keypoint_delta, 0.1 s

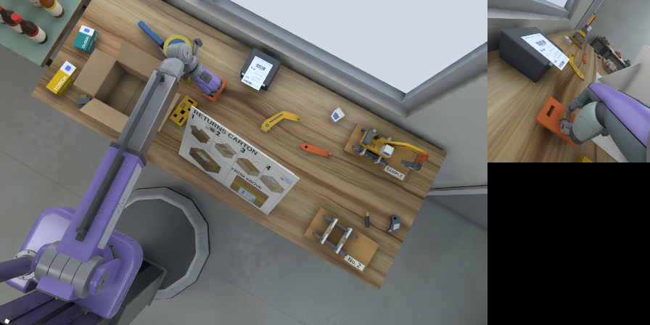R -109 1362 436, -1 100 0, 84 1 -54, 0, tips 15 38 121, 16 64 122, 7 32 72, -8 28 66, -17 31 57. Base. Camera 1416, 1 99 10, 100 -1 0

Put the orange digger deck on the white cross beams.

R507457487496499511498501513t501510496i501489497m500501498r500501497l500500500
